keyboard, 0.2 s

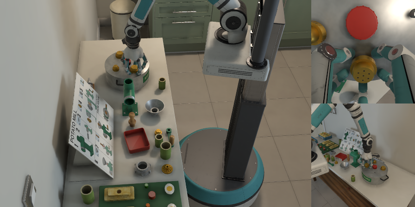R -106 1263 1518, -1 100 0, 93 1 -37, 57, tips 0 -37 147, 35 -11 147, 21 29 147, -22 29 147, -35 -11 147. Base. Camera 1380, 0 71 71, 100 -1 0

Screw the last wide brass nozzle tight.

> e1 x9 thumb 0 6 0 index -6 1 0 middle -3 -4 -1 ring 4 -5 0 little 5 1 0
